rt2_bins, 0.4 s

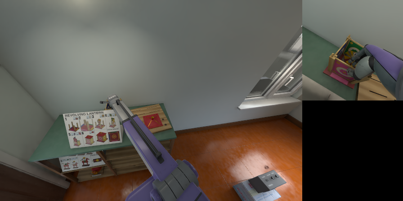R 811 50 172, 6 21 -98, 92 -38 -2, 15, tips 15 33 122, 24 62 123, 7 62 123, -9 31 78, -18 33 70. Base. Camera 28 125 860, 64 -42 -65, -55 -84 0

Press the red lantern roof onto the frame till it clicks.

0 111 107 170 112 134 164 161 128 121 128 128 136 128 128 136 128 128 128 128 128 128 128 128 128 128
